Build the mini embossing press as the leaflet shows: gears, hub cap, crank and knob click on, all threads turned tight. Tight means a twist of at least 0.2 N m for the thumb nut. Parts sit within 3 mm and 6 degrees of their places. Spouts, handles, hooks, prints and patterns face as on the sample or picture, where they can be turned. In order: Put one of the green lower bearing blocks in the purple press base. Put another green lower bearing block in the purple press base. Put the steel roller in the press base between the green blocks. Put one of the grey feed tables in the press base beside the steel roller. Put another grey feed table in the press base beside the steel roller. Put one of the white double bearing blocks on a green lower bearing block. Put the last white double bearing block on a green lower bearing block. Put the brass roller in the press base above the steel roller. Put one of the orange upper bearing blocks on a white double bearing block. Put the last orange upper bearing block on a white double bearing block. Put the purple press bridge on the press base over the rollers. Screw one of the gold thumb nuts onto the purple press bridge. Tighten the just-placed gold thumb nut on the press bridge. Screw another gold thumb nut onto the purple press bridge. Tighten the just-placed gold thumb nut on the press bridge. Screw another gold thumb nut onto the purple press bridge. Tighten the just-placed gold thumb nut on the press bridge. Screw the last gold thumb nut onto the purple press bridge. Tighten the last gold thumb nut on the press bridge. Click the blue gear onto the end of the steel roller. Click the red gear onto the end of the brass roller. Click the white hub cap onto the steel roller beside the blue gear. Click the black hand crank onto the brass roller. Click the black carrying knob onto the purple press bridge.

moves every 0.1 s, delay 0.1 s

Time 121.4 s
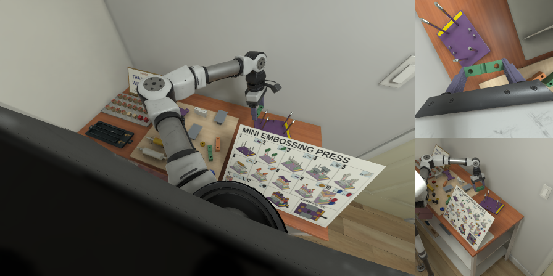C556 R563618371532593484451501413075e469563333 E522556

R531500506499481497500
R530502506498481497500
R524503505498484497500
R517503504499489498500
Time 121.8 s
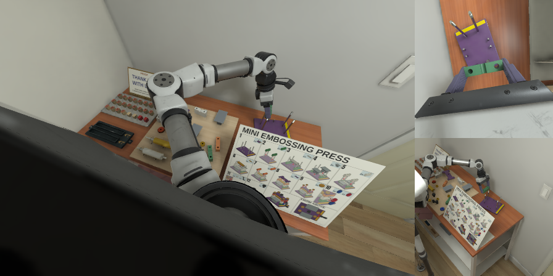C556 R576618374539592491476501403075e474562335 E522556

R509502502500494499500
hold
hold
R500500500
